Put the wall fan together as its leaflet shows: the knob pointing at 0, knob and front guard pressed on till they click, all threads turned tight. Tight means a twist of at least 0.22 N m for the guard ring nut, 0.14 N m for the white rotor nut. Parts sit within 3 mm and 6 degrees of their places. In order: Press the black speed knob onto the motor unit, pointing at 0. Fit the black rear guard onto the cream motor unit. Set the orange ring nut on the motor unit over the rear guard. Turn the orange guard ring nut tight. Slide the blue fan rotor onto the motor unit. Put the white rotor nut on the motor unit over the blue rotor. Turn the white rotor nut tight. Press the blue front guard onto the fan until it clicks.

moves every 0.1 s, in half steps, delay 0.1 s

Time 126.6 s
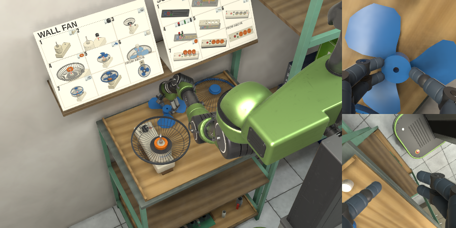C550 R612837497480598491493489401051t500465646i512534647m488534647e666787411 L487861563493600505423492563034t500522645i512470646m488472646e524782468

L517492487504506506500
L517492487504506504500t500493498i500507499m500505499
L517490485504504504500t500492498m500505499
L517490483506504504500t500493498i500505499
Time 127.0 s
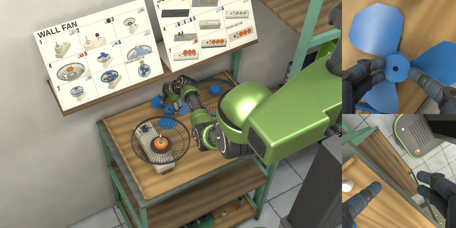C550 R612837497480598491493489401051t500465646i512534647m488534647e666787411 L490860562490599508425487565032t500522645i512472646m488473646e527787463

L519488483506504506500t500491497i500505499m500506499
L521486483506504506500t500491498i500506499m500507499
L523480481506502506500
L527474480506502504500i500508498
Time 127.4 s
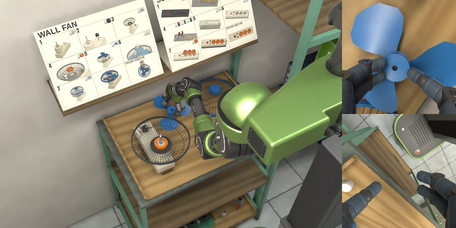C550 R612837497480598491493489401051t500465646i512534647m488534647e666787411 L492858560487599511427483566030t500520644i512473646m488474646e529791457

L534466474506500504500t500493498
L540456470506498504500t500495499i500507498m500505500
L548442463506490502500
L553430457506484500500i500508498m500505499
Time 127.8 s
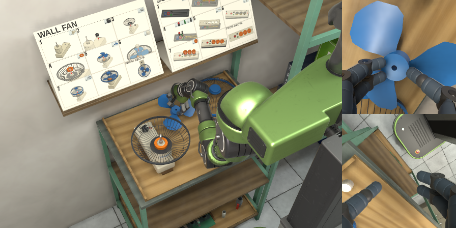C550 R612837497480598491493489401051t500465646i512534647m488534647e665787411 L498853556484598515428478566029t500519645i512473646m488474646e532795450

L559414455504478496500t500493498i500509498
L561406453502476494500t500492497m500506498
L555404457502474494500t500491497i500510497
L546410459500474494500t500490497i500511497m500507498
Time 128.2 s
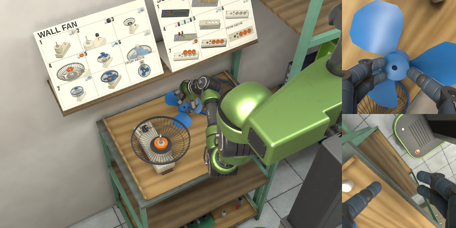C550 R612837497480598491493489401051t500465646i512534647m488534647e665787411 L508839548483597517421477557029t500520645i512473646m488475647e536798443

L532422464498476494500t500491497
L520432465498480494500
L510442469496482494500
L500448468496484494500
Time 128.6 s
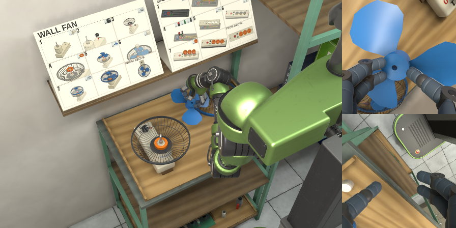C550 R612837497480598491493489401051t500465646i512534647m488534647e665787411 L514825542484598515413479545028t500519645i512473646m488475647e539799443

L492454465494486494500
L484458461494486494500
L475460452492486494500
L465462444490484491500
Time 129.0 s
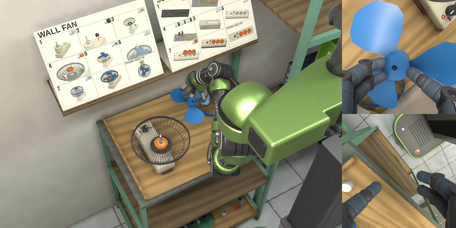C550 R612837497480598491493489401051t500465646i512534647m488534647e665787411 L514818537487598511409483538028t500519645i512473646m488475647e538798444

L448466427489482489500
L433470410489478487500
L422476397489478487500
L418482391489478487500
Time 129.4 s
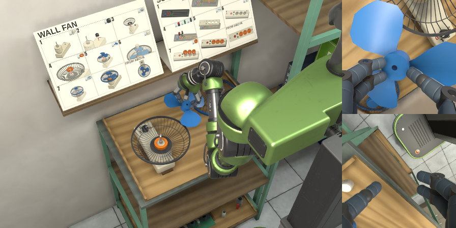C550 R612837497480597491493489401051t500465646i512534647m488534647e665787411 L506811525492600504404491528028t500519645i512473646m488475647e535799442

L420488393489478489500
L424492397490478491500
L429494404492480492500
L435498410494482494500
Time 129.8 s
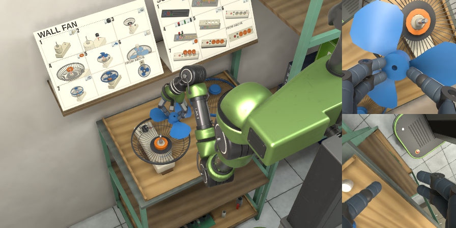C550 R611837497480598491493489401051t500465646i512534647m488534647e665787411 L492809507499600498401500515028t500519645i512473646m488475647e530801436

L450504429494486496500
L465512448496490498500
L480514471
L491514485
